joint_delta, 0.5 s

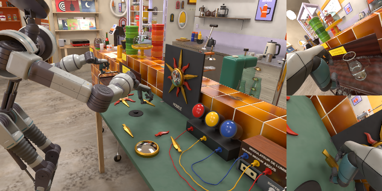R joints 87 13 -83 86 20 -71 38, 806 135 57, 30 -31 -90, 82 56 8, 12, tips 24 35 133, 26 79 135, 9 55 81. L joints -8 45 37 124 8 -74 58, 475 715 147, 23 28 -93, -52 -78 -36, 18, tips 24 -31 133, 25 -85 135, 9 -54 93. Torso joints 481. Base. Camera 572 -1304 707, 12 92 -38, 99 -12 2

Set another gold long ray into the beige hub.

R518469472492574628363488t500506498i501493497m500501498 L499499499499499501500501t500500500i500500500m500500499
